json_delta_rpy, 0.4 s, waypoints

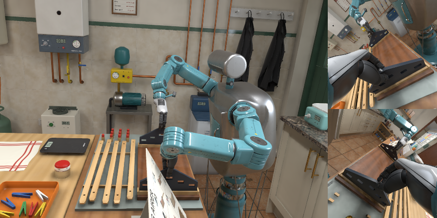R 434 41 1007, 0 5 -100, -3 100 5, 4, tips 15 37 124, 21 55 125, 4 57 125. L 432 439 981, -3 -8 -100, -13 99 -8, 5, tips 13 -36 124, 19 -55 125, 5 -57 125. Base. Camera 543 1322 1516, -8 -95 -31, -100 7 6

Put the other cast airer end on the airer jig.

{"right": {"position": {"x": 0.2, "y": 0.1, "z": -1.0}, "grip": 0.14, "thumb": {"thumb_x": -0.1, "thumb_y": -6.1, "thumb_z": 0.0}, "index": {"index_x": 0.0, "index_y": 6.4, "index_z": -0.1}, "middle": {"middle_x": -0.8, "middle_y": 5.8, "middle_z": 0.0}}, "left": {"position": {"x": 0.5, "y": 0.7, "z": -1.1}, "rotation": {"roll": 0.0, "pitch": 0.1, "yaw": 0.1}, "grip": 0.13, "thumb": {"thumb_x": 1.9, "thumb_y": 5.4, "thumb_z": 0.1}, "index": {"index_x": 2.6, "index_y": -5.4, "index_z": 0.2}, "middle": {"middle_x": 0.3, "middle_y": -5.1, "middle_z": 0.1}}}
